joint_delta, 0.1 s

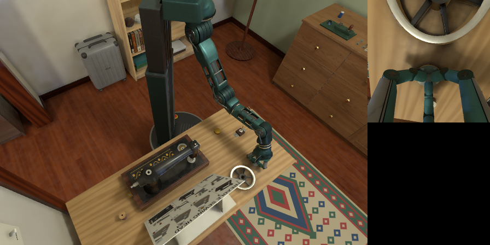R joints 39 34 59 -16 -56 -156, 483 -364 9, 0 0 -100, -52 86 0, 9, tips 0 -13 136, 11 6 136, -11 6 137. Torso joints 624. Base. Camera 126 -900 1113, -6 54 -84, 99 16 3

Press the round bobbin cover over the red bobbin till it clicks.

R499472584509457487491t500509494i489494492m512493491 B500500500
